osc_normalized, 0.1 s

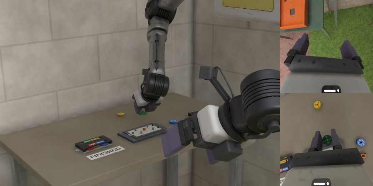R 171 -497 74, 2 -73 -68, -100 -4 0, 28. L 395 281 263, 35 -68 -65, -92 -12 -37, 94. Base. Camera 728 868 566, -36 -89 -28, -92 38 -3

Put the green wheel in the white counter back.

[0.022, 0.016, 0.003, 0.001, -0.001, 0.108, 0.57, 0.000, 0.000, 0.000, 0.000, 0.000, 0.000, -1.00, 0.000, 0.000, 0.000]
